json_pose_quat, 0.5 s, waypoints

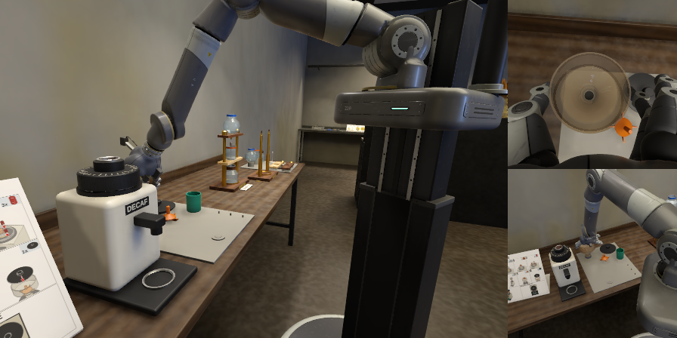R 612 -514 128, 37 -51 -78, -79 -61 2, 127, tips 0 -79 177, 30 111 168, 0 71 179, -30 110 168. Base. Camera 712 381 388, -54 -81 -21, -84 55 3
{"arm": {"position": [0.612, -0.514, 0.128], "rotation": [0.155, 0.849, -0.411, 0.295], "gripper": 0.127, "thumb": [0.000, -0.079, 0.177], "index": [0.030, 0.111, 0.168], "middle": [0.000, 0.071, 0.179], "ring": [-0.030, 0.110, 0.168]}, "base": [0.000, 0.000, 0.000]}

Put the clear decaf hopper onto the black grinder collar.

{"arm": {"position": [0.617, -0.505, 0.198], "gripper": 0.112, "thumb": [0.000, -0.068, 0.179], "index": [0.030, 0.098, 0.175], "middle": [0.000, 0.050, 0.180], "ring": [-0.030, 0.097, 0.175]}, "base": [0.000, 0.000, -0.001]}
